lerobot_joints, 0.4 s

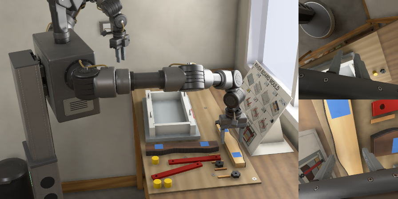R joints 91 22 -121 48 -67 21 49, 659 -344 922, -1 0 -100, -95 31 1, 68. L joints 130 45 -117 134 -73 22 118, 397 293 1135, 0 0 -100, 85 53 0, 29. Torso joints 806. Base. Camera -255 -1592 1904, 35 82 -45, 91 -41 -4
{"right_j1.pos": 90.7, "right_j2.pos": 21.8, "right_j3.pos": -121.0, "right_j4.pos": 48.2, "right_j5.pos": -66.8, "right_j6.pos": 20.6, "right_j7.pos": 48.7, "right_grip.pos": 62, "left_j1.pos": 130.5, "left_j2.pos": 45.1, "left_j3.pos": -116.5, "left_j4.pos": 134.4, "left_j5.pos": -72.9, "left_j6.pos": 22.2, "left_j7.pos": 118.1, "left_grip.pos": 26, "t1.pos": 806.0, "forward.pos": 0.0, "left.pos": 0.0, "turn_left.pos": 0.0}

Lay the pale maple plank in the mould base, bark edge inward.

{"right_j1.pos": 89.3, "right_j2.pos": 21.5, "right_j3.pos": -120.9, "right_j4.pos": 47.2, "right_j5.pos": -65.6, "right_j6.pos": 20.1, "right_j7.pos": 48.6, "right_grip.pos": 62, "left_j1.pos": 130.5, "left_j2.pos": 45.1, "left_j3.pos": -116.5, "left_j4.pos": 134.4, "left_j5.pos": -72.9, "left_j6.pos": 22.2, "left_j7.pos": 118.0, "left_grip.pos": 26, "t1.pos": 806.0, "forward.pos": 0.0, "left.pos": 0.0, "turn_left.pos": 0.0}
